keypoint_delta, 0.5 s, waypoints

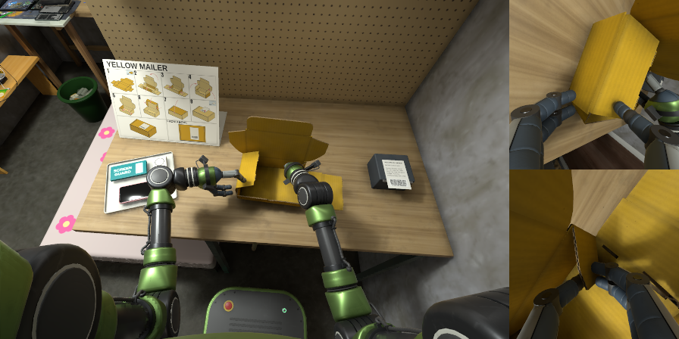R 141 796 452, 7 88 47, 57 35 -75, 0, tips 0 -9 146, 12 4 145, -12 8 147. L -66 750 392, 68 72 16, 70 -70 17, 52, tips 0 36 146, 12 -33 147, -12 -33 147. Base. Camera 829, 0 86 52, 100 0 0

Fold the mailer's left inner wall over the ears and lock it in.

R501506501497501498497501498t500529481i500476485m500492497 L519514467487490549506490533t500499500i500500500m500500500 B500500500
